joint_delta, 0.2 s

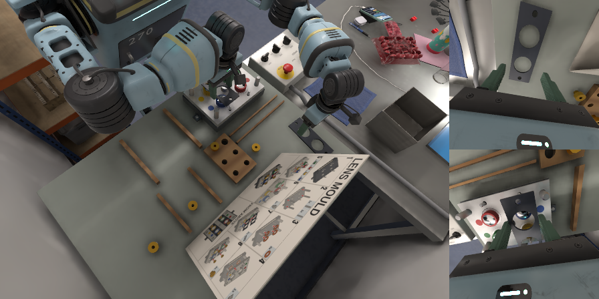R joints 129 12 -92 105 -80 87 -87, 409 18 113, 1 1 -100, -1 -100 -1, 58. L joints 116 13 -83 43 83 -92 24, 677 168 55, 0 1 -100, -10 -100 -1, 74. Torso joints 387. Base. Camera 720 -325 712, -24 32 -92, 70 71 6

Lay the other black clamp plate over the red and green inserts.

R500499501498502502499490 L500501500502500501501500 B500500500
